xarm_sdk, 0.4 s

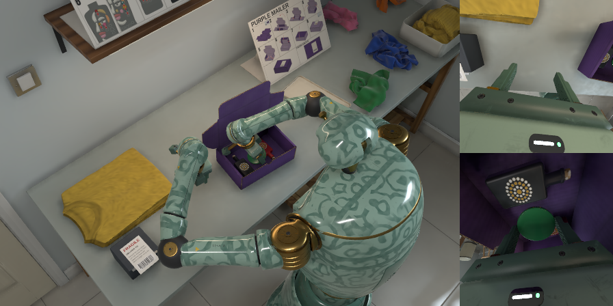R 495 -81 47, -8 -37 -92, 98 -19 -1, 72. L 493 234 174, 9 -1 -100, -19 -98 0, 75. Base. Camera -155 717 1422, 42 -43 -80, -71 -71 0
right.set_servo_cartesian([494.8, -80.8, 47.0, -179.3, 22.4, 79.2])
right.set_gripper_position(560)
left.set_servo_cartesian([492.9, 234.2, 173.6, -179.9, -5.1, -10.8])
left.set_gripper_position(582)
base.move(0.0, 0.0, 0.0)

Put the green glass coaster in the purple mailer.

right.set_servo_cartesian([497.1, -70.3, 36.2, -179.5, 22.1, 79.1])
right.set_gripper_position(483)
left.set_servo_cartesian([492.9, 233.8, 173.6, -179.9, -5.1, -10.8])
base.move(0.1, 0.0, 0.0)
